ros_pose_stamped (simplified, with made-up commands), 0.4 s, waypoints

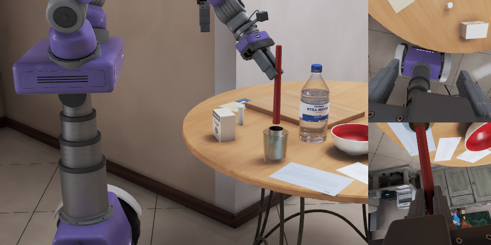R 606 -335 964, 51 -51 -70, 71 71 0, 16. L 429 -3 1036, 0 0 -100, 0 -100 0, 94. Camera 357 -1879 1388, 0 94 -34, 100 -1 -2
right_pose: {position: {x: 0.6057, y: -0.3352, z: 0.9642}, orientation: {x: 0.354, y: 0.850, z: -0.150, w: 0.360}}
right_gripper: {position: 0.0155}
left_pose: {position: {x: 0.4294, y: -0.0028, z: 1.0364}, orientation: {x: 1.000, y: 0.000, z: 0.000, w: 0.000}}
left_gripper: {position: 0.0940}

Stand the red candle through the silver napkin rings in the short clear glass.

right_pose: {position: {x: 0.6062, y: -0.3358, z: 0.9148}, orientation: {x: 0.354, y: 0.850, z: -0.149, w: 0.360}}
right_gripper: {position: 0.0000}
left_pose: {position: {x: 0.4295, y: -0.0027, z: 1.0363}, orientation: {x: 1.000, y: 0.000, z: 0.000, w: 0.000}}
